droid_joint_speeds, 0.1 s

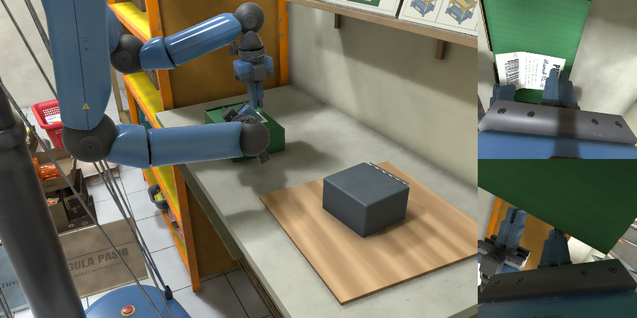R joints 20 -15 100 80 -84 -134, 408 -100 966, 41 89 -19, -75 22 -62, 0. L joints -36 27 82 0 -107 -70, 501 -84 972, 3 -1 -100, 96 -26 3, 5. Torso joints 772. Base. Camera -164 -936 1401, 50 72 -48, 80 -60 -6

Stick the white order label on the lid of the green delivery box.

[-0.01, 0.00, 0.00, 0.00, 0.01, 0.00, 1.00, -0.05, 0.12, -0.45, 0.00, 0.21, 0.05, 0.92, 0.000, 0.000, 0.000, 0.00]
